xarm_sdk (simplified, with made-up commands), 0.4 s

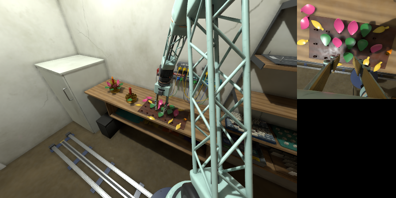R 639 -140 93, -2 4 -100, -74 -67 -2, 58. Base. Head -20 37. Camera 61 181 682, 76 -27 -60, -34 -94 0
arm.set_servo_cartesian([639.2, -140.0, 92.6, -179.1, 2.6, -48.0])
arm.set_gripper_position(278)
base.move(0.0, 0.0, 0.0)
head.move(-19.7, 36.7)

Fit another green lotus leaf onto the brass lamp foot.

arm.set_servo_cartesian([634.8, -145.6, 71.0, -180.0, 2.5, -48.3])
base.move(-0.1, 0.1, 0.0)
